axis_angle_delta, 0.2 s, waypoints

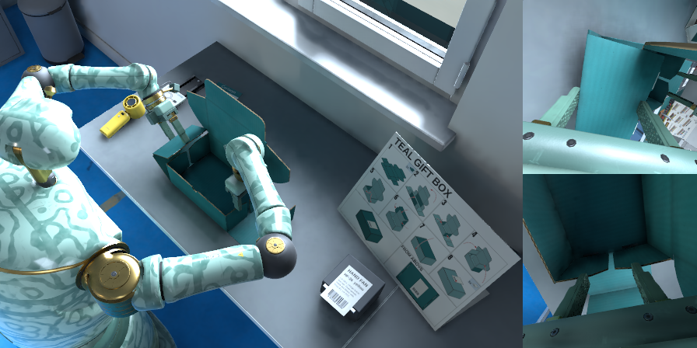R 536 -164 104, 0 0 -100, 100 2 0, 62. L 536 135 99, -1 -68 -73, 1 -73 68, 83. Base. Camera 58 -707 1261, 40 41 -82, 71 -70 0

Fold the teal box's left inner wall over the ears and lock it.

right position: -0.1 -0.1 -0.6; rotation: -0.53 0.81 -0.25 0.2; gripper: 6.2
left position: 0.0 -2.1 1.0; rotation: 1.00 0.01 0.00 6.4; gripper: 7.2
base: 0.0 0.0 0.0
